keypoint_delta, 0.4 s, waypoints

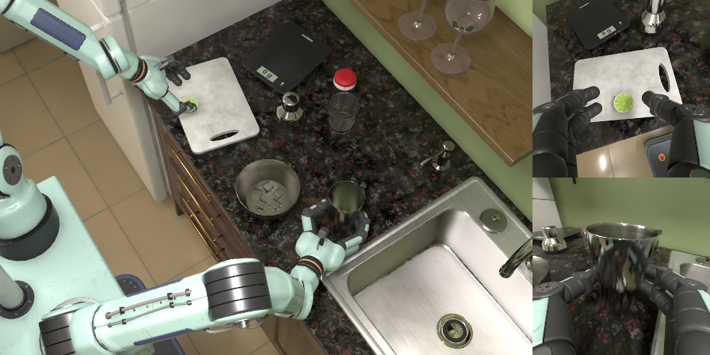R 197 1465 736, 46 26 85, 88 0 -48, 66, tips 0 -47 176, 15 42 178, -15 40 178. L -198 1436 1073, 53 81 26, 33 9 -94, 68, tips 0 46 176, 15 -45 178, -15 -45 178. Camera 1533, 1 87 50, 100 -1 0

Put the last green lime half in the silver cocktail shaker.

R500500501514500492488500506t500509499i500491499m500493499 L510548505496501506500503492t500495500i500505500m500505500
